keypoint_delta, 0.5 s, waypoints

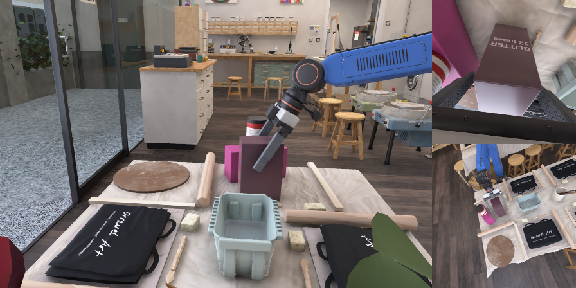R 120 332 896, -50 87 0, 0 0 -100, 128. Camera 455, 0 31 95, 100 -1 0

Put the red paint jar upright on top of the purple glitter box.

R560398507499500501499500501
